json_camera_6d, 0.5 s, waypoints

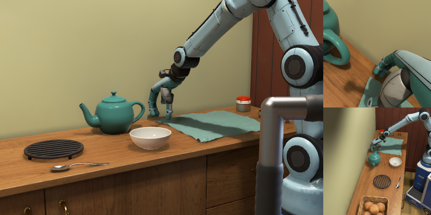R -1 25 1731, 0 98 22, -62 -17 76, 62, tips 18 16 148, 28 95 149, 7 95 149, -12 48 79, -26 47 71. Camera 433, -1 -98 -22
{"arm": {"position": [-0.001, 0.025, 1.731], "rotation": [-0.781, 0.137, -0.610, -0.625, -0.172, 0.761], "gripper": 0.062, "thumb": [0.018, 0.016, 0.148], "index": [0.028, 0.095, 0.149], "middle": [0.007, 0.095, 0.149], "ring": [-0.012, 0.048, 0.079], "little": [-0.026, 0.047, 0.071]}}

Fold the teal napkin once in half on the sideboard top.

{"arm": {"position": [-0.001, 0.043, 1.734], "rotation": [-0.785, 0.136, -0.604, -0.620, -0.173, 0.766], "gripper": 0.062, "thumb": [0.018, 0.016, 0.148], "index": [0.028, 0.095, 0.149], "middle": [0.007, 0.096, 0.149], "ring": [-0.012, 0.048, 0.079], "little": [-0.025, 0.047, 0.071]}}
